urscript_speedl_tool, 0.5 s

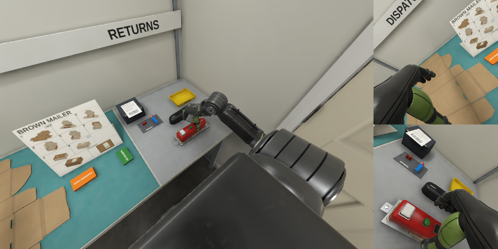R 23 511 414, -1 100 -1, -63 0 78, 77, tips 15 1 124, 21 92 126, 4 93 125, -12 94 122, -28 96 106. L -552 322 -93, 0 100 0, 62 0 -78, 96, tips 15 12 123, 21 -106 124, 4 -106 125, -13 -107 122, -28 -104 102. Base. Head -39 52. Camera 595, 0 78 62, 100 0 0

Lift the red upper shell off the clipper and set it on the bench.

speedl(in_tool([-0.001, -0.003, 0.079, 0.01, 0.00, 0.00]), a=5) # right
rq_move(169) # right
set_thumb([0.002, 0.035, -0.004]) # right
set_index([0.000, -0.019, -0.001]) # right
set_middle([0.000, -0.013, -0.001]) # right
set_ring([0.000, -0.008, 0.000]) # right
set_little([0.001, -0.010, 0.002]) # right
speedl(in_tool([0.000, 0.000, 0.000, 0.00, 0.00, 0.00]), a=5) # left
rq_move(0) # left
set_thumb([0.000, 0.000, 0.000]) # left
set_index([0.000, 0.000, 0.000]) # left
set_middle([0.000, 0.000, 0.000]) # left
set_ring([0.000, 0.000, 0.000]) # left
set_little([0.000, 0.000, 0.000]) # left
set_base([0.000, 0.000, 0.000])
set_head([0.00, 0.00])
